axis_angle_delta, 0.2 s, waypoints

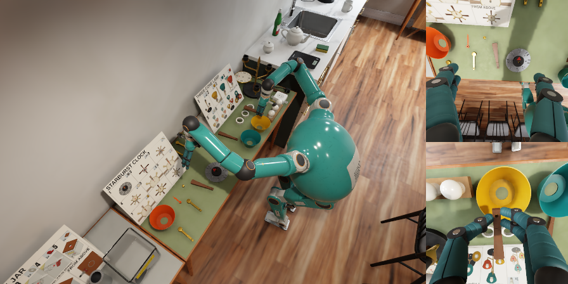R 418 -120 131, 1 0 -100, 0 100 0, 9, tips 0 -14 145, 12 13 146, -12 12 147. L 518 480 291, 0 0 -100, 0 -100 0, 126, tips 0 75 145, 12 -74 147, -12 -74 147. Base. Camera 70 1000 1298, 33 -51 -80, -84 -54 0

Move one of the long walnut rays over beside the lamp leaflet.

right position: 3.6 11.3 -1.2; rotation: 0.12 0.99 0.06 0.8; gripper: 0.0; thumb: 0.0 1.0 -0.4; index: 0.0 -0.7 -0.2; middle: 0.0 -0.8 -0.3
left position: 0.0 -0.1 0.0; rotation: -0.92 -0.07 -0.40 0.1
base: 0.0 0.0 0.0
